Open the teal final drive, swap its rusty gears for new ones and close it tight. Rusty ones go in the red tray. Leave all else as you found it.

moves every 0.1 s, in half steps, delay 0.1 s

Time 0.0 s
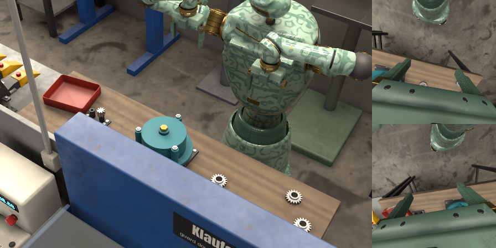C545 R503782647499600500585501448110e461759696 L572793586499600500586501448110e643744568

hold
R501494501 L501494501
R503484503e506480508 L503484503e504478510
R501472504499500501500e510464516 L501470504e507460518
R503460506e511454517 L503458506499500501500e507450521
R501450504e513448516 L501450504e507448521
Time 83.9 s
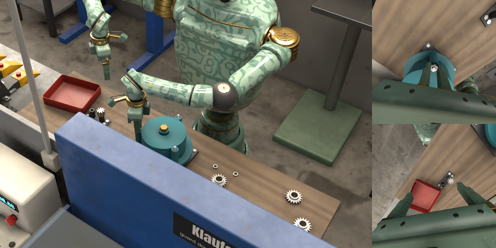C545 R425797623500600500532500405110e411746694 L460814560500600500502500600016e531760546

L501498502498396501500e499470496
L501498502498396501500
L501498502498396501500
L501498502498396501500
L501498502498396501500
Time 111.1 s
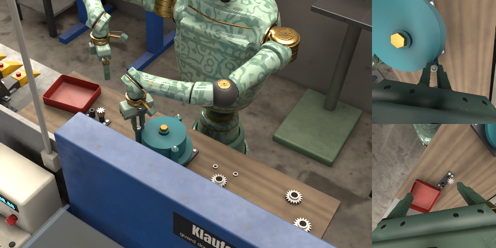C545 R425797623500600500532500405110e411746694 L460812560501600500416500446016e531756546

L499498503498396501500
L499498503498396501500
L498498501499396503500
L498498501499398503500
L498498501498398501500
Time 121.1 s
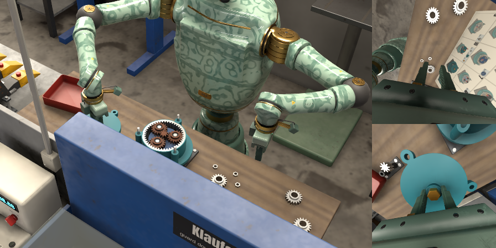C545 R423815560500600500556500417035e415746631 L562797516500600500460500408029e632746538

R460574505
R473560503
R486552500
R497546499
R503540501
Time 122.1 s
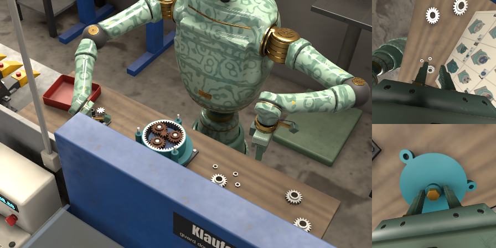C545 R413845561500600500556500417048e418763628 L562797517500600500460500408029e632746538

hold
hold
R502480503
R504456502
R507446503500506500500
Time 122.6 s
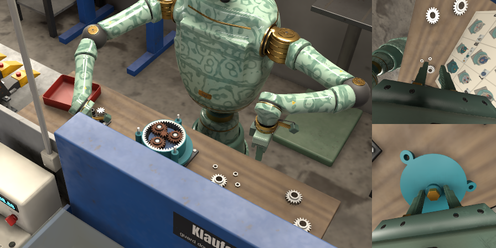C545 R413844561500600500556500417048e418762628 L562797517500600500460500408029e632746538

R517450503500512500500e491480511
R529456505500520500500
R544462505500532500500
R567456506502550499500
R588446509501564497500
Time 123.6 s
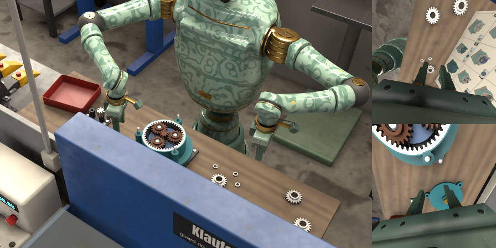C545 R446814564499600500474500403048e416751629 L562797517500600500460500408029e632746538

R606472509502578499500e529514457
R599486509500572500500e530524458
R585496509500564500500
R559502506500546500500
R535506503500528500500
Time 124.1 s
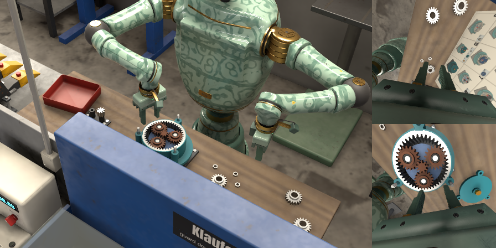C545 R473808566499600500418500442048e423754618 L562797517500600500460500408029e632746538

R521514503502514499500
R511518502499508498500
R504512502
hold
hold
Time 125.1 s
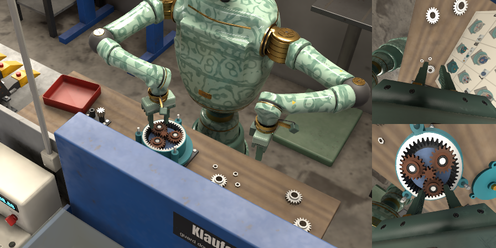C545 R479815566500600500411500455048e426760616 L562797517500600500460500408029e632746538

R501516502
hold
hold
R500500500500500500460
R500500500500500500460
R501500502500500500460
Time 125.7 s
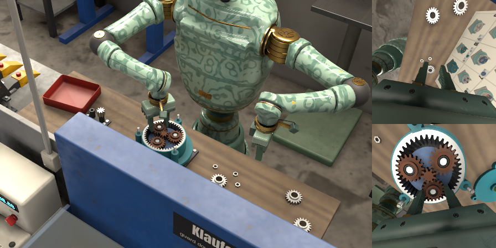C545 R479818566500600500411500455046e426762616 L562797517500600500460500408029e632746538

R498500501500500500490
R498498501500500500490
R498498501500500500490
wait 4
R498494501
R498488501
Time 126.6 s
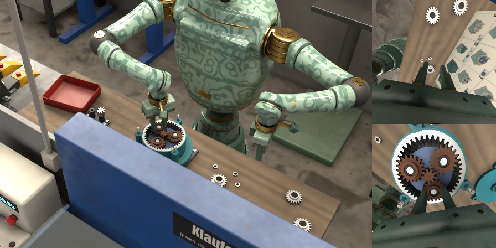C545 R479818566501600500411500455034e426762616 L562797517500600500460500408029e632746538

R498482501
R498480501
hold
hold
R500496500
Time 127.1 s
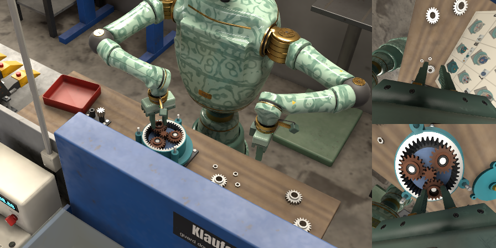C545 R479815567501600500411500455034e426760616 L562797517500600500460500408029e632746538

hold
R498494501
R498478501
R497460502
R490458507
R483466514
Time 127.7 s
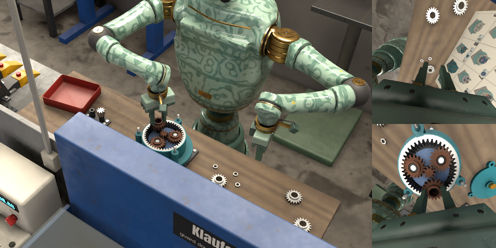C545 R478810567500600499411500455034e426757616 L562797517500600500460500408029e632746538

R471480522
R459494529
R437504542e459506561
R418510554
R406516565
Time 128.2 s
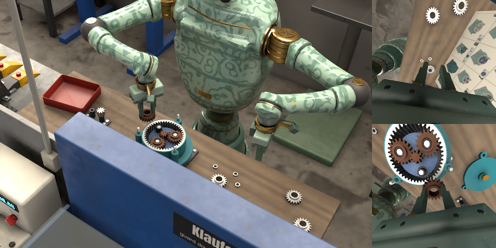C545 R466808575500600499411500455034e418755626 L562797516499600500460500408029e632746538

R398522570
R395526570
R397530568
R399530569
R398528570
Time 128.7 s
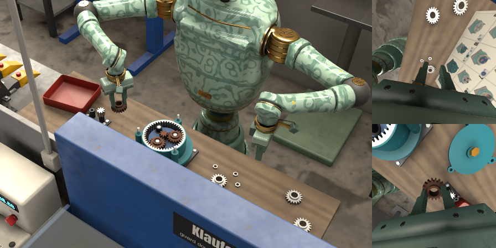C545 R438815593501600500411500455034e407756656 L562797517499600500460500408029e632746538

R398528570
R397530568500500500500
R397530568
R398528567
R402526565
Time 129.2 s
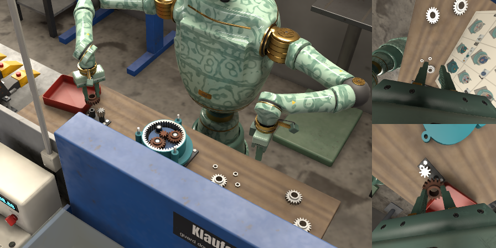C545 R410824612501600499411500455034e408755682 L562797517500600500460500408029e632746538

R409524562
R428518550
R450512533
R477504515
R493500504
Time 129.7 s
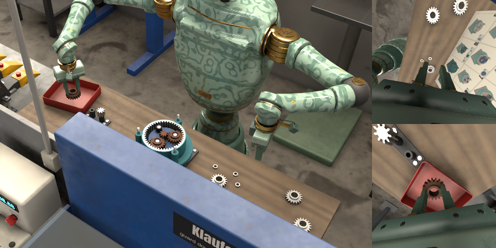C545 R390829625501600500411500455034e410755692 L562797517500600500460500408029e632746538

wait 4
R503496501
hold
R502496499
hold
hold
hold
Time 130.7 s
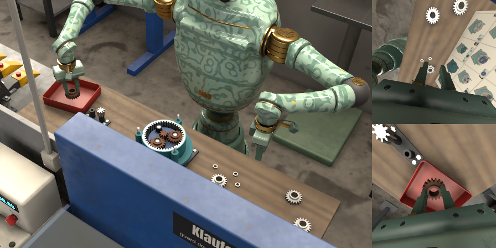C545 R390829625500600500411500455034e410755692 L562797517500600500460500408029e632746538

R508506502
R514514500
R512518499
R507522500
R503538501
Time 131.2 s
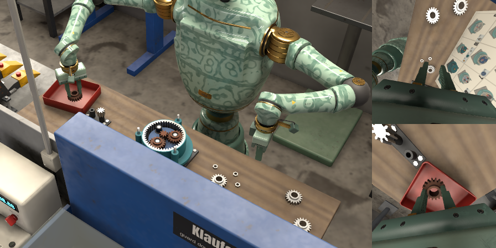C545 R392833625500600500411500455034e410755692 L562797517500600500460500408029e632746538

R500552500
R500546500
R501530502498500501510
R501514502498500501509
hold
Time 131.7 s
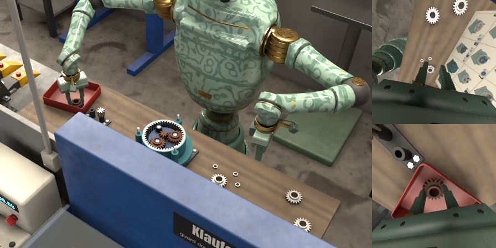C545 R392844625500600499411500455044e410759689 L562797517500600500460500408029e632746538

hold
hold
hold
R500474500
R502448499
R510440493502502499500
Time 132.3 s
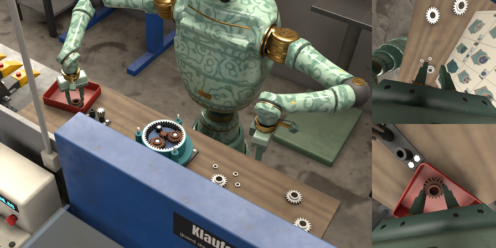C545 R392840625500600499411500455043e410758690 L562797517500600500460500408029e632746538

R517444486502506499500
R530454473500512500500
R545464463500516500500
R561466448500520500500
R576466433502526499503e486500447
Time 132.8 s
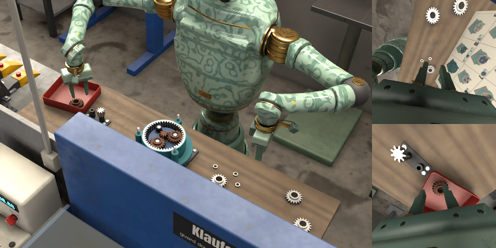C545 R400827618500600499407500464043e409756689 L562797517500600500460500408029e632746538

R586464424502530499500
R591460420500532500500
R593460419499532498500
R593460419499532498500
R593460419500532500500
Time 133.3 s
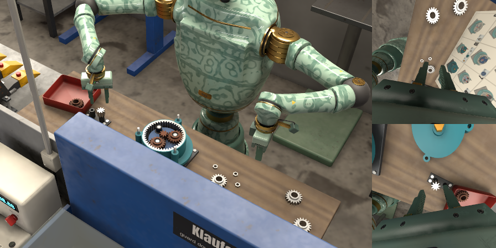C545 R424817597500600500400500492046e406757670 L562797517500600500460500408029e632746538

R593460419500532500503
R591462420499532498500
R589464424499530498500
R583470430500528500500
R581478430500528500500
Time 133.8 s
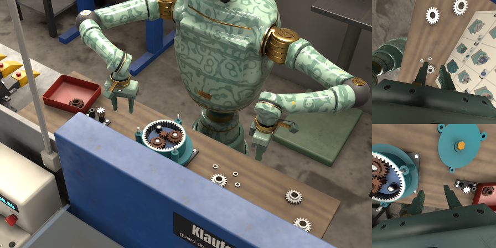C545 R449807575500600500402500522049e411757640 L562797517500600500460500408029e632746538

R582488429499530498500
R584494428499530498500
R577498432500526500500
R568500440500524500500
R552506456497518499500
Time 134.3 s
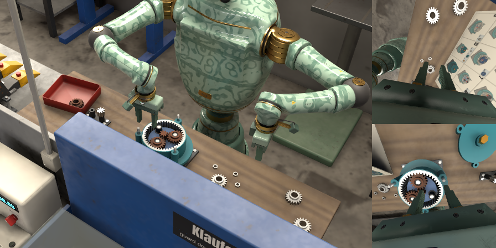C545 R471804556500600501412500547049e426757615 L562797517500600500460500408029e632746538

R537514469497512499500
R521526481498508501500
R511532491
R502520496
R500506500499500498500
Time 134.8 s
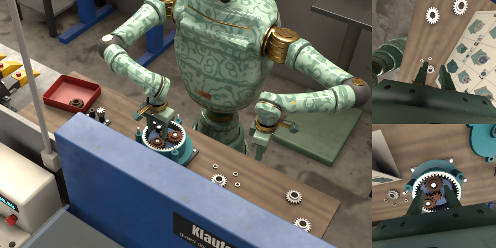C545 R478810549500600500416500555049e435760607 L562797517500600500460500408029e632746538

hold
hold
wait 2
R498500501
hold
hold
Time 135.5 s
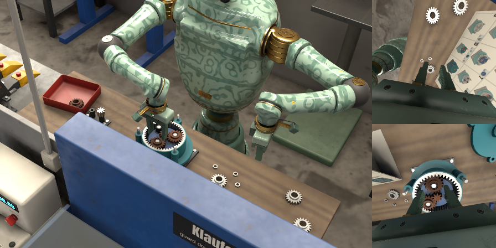C545 R478810549500600499416501555049e435761607 L562797517500600500460500408029e632746538

hold
R498514501
R498530501
R498536501501500502500
R498532501
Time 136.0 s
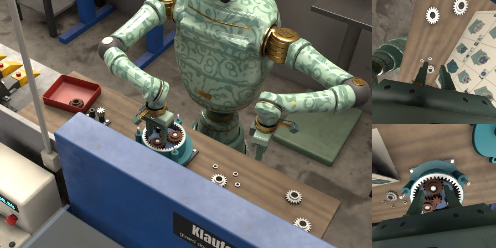C545 R478815549500600500416500555049e435763608 L562797517500600500460500408029e632746538

R501518502
R501504502
hold
R500498500500500500460
R500498500500500500460
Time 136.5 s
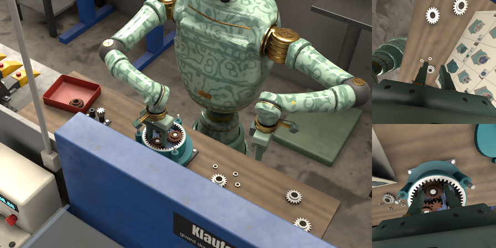C545 R478818549500600500416500555049e436765608 L562797517500600500460500408029e632746538

R501500502500500500460
R498500501500500500490
R498500501500500500490
R498500501500502500490
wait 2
R498494501
R498490501
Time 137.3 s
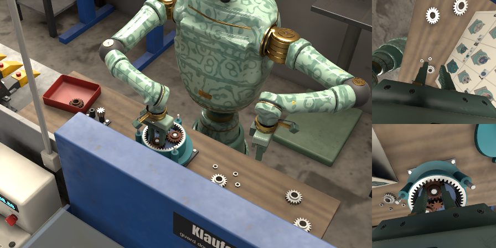C545 R478818549500600500417500555034e436765608 L562797517500600500460500408029e632746538

R498482501498500501500
R499480503
R499486503
hold
hold
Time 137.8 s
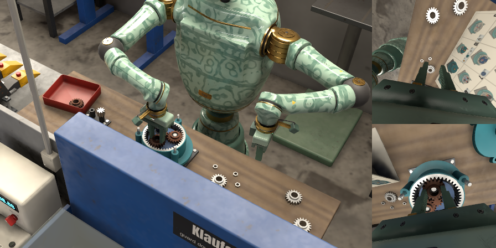C545 R478815549500600500416500555034e435763608 L562797517500600500460500408029e632746538

R498474501
R498452504500500500500
R492446513e487474506
R482450524
R469466537
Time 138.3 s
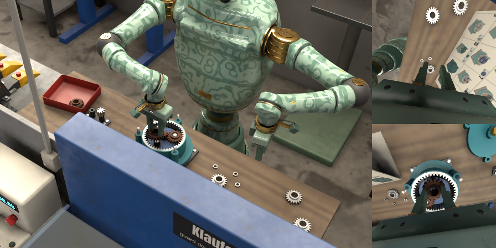C545 R476806551500600499417500555034e434759608 L562797517500600500460500408029e632746538

R458486549
R445496565
R434500577
R430508582
R428516584502502499500
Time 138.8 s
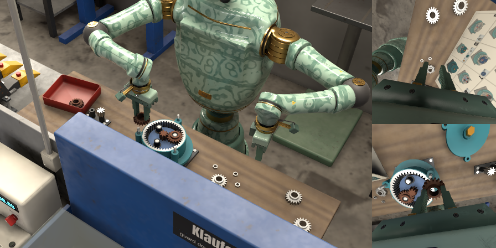C545 R462804567500600499417500555034e420757623 L562797517499600500460500408029e632746538

R428522586
R423528590
R419534595
R418534597
R420534596501502502500
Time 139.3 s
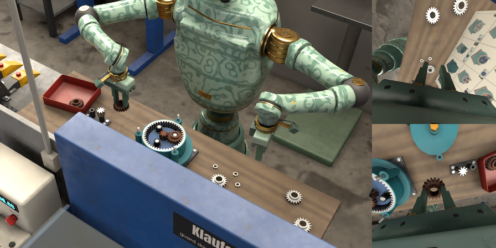C545 R441811592500600499417501556034e408759653 L562797517499600500460500408029e632746538

R419532595
R419532595
R417532596500500500500
R417534596
R420532596
